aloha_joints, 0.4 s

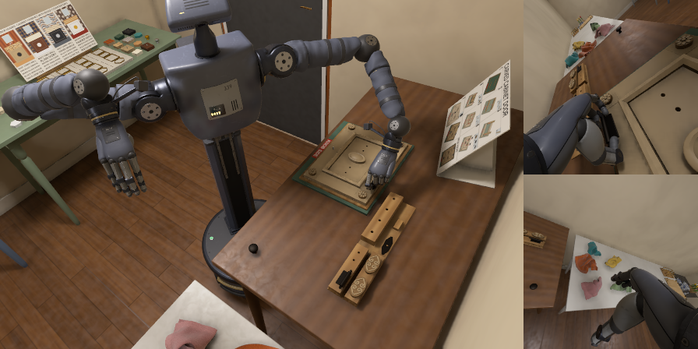R joints -4 110 42 126 102 -81 48, 401 -300 452, 0 0 -100, 100 0 0, 96, tips 15 -12 123, 21 106 124, 4 106 125, -13 107 122, -28 104 102. L joints 22 84 -52 95 123 -42 -77, 409 424 38, 1 0 -100, -51 86 0, 28, tips 17 -18 107, 17 -77 108, 7 -45 63, -10 -42 56, -22 -42 51. Torso joints 768. Base. Camera 1104 -182 1052, -66 18 -72, 38 92 -11
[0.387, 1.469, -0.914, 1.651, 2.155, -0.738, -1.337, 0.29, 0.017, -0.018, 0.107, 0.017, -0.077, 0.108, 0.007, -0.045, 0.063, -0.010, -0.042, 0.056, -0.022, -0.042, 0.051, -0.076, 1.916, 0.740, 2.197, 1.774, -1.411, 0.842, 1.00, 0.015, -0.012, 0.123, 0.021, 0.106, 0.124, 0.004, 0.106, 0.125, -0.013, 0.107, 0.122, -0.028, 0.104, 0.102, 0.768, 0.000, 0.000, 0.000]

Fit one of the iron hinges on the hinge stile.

[0.380, 1.455, -0.917, 1.638, 2.152, -0.732, -1.347, 0.13, 0.016, -0.028, 0.104, 0.017, -0.067, 0.105, 0.007, -0.044, 0.063, -0.010, -0.043, 0.056, -0.022, -0.042, 0.050, -0.076, 1.916, 0.740, 2.197, 1.774, -1.411, 0.842, 1.00, 0.015, -0.012, 0.123, 0.021, 0.106, 0.124, 0.004, 0.106, 0.125, -0.013, 0.107, 0.122, -0.028, 0.104, 0.102, 0.768, 0.000, 0.000, 0.000]
